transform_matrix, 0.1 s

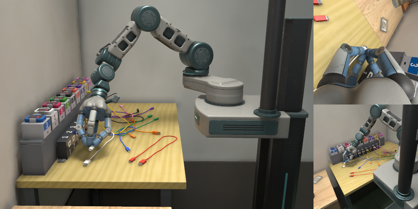R 536 250 67, 5 70 -71, 99 7 14, 8, tips 0 -17 157, 9 0 157, 0 10 158, -9 0 157. Base. Camera 267 1257 479, 5 -96 -27, -100 -5 0
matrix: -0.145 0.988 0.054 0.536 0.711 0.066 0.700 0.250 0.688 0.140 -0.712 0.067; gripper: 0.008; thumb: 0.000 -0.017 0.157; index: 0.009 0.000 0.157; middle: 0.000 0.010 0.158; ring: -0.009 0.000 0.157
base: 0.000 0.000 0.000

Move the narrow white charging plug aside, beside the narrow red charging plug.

matrix: -0.249 0.967 -0.050 0.512 0.682 0.211 0.700 0.253 0.688 0.140 -0.712 0.064; gripper: 0.000; thumb: 0.000 -0.007 0.152; index: -0.007 0.000 0.147; middle: 0.000 -0.009 0.147; ring: 0.006 0.000 0.148
